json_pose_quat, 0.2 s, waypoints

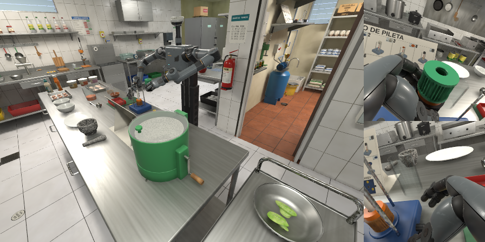R 560 -141 97, 14 76 -64, 98 -19 -1, 68, tips 17 5 124, 27 89 125, 6 89 125, -13 40 67. L 585 200 273, 15 -80 -58, -98 -18 0, 49, tips 17 -13 123, 26 -79 125, 6 -77 125, -14 -43 56. Base. Camera 1234 1223 656, -60 -61 -51, -70 71 -3
{"right": {"position": [0.560, -0.141, 0.097], "rotation": [0.274, -0.700, -0.574, -0.325], "gripper": 0.068, "thumb": [0.017, 0.005, 0.124], "index": [0.027, 0.089, 0.125], "middle": [0.006, 0.089, 0.125], "ring": [-0.013, 0.040, 0.067]}, "left": {"position": [0.585, 0.200, 0.273], "rotation": [0.295, 0.683, -0.567, 0.353], "gripper": 0.049, "thumb": [0.017, -0.013, 0.123], "index": [0.026, -0.079, 0.125], "middle": [0.006, -0.077, 0.125], "ring": [-0.014, -0.043, 0.056]}, "base": [0.000, 0.000, 0.000]}

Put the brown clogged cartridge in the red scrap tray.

{"right": {"position": [0.560, -0.132, 0.089], "rotation": [0.293, -0.689, -0.559, -0.357], "thumb": [0.017, 0.004, 0.124], "index": [0.028, 0.090, 0.125]}, "left": {"position": [0.585, 0.201, 0.274], "gripper": 0.034, "thumb": [0.019, -0.033, 0.120], "index": [0.025, -0.067, 0.123], "middle": [0.006, -0.067, 0.123], "ring": [-0.013, -0.043, 0.056]}}
